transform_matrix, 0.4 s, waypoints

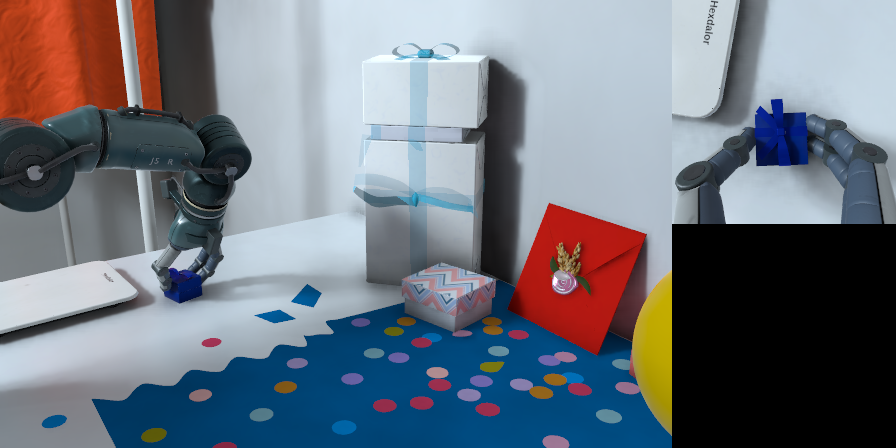R 491 292 29, -13 47 -88, 97 26 0, 36, tips 0 -27 123, 10 23 124, -10 23 124. Camera 201 -658 424, 47 82 -32, 86 -50 -3
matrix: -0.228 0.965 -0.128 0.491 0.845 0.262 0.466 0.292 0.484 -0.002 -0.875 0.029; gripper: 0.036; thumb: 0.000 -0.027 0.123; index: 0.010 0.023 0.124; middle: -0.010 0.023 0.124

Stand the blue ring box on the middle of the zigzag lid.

matrix: -0.187 0.977 -0.106 0.499 0.856 0.215 0.471 0.285 0.483 -0.003 -0.876 0.067; gripper: 0.020; thumb: 0.000 -0.020 0.121; index: 0.010 0.018 0.122; middle: -0.010 0.018 0.122
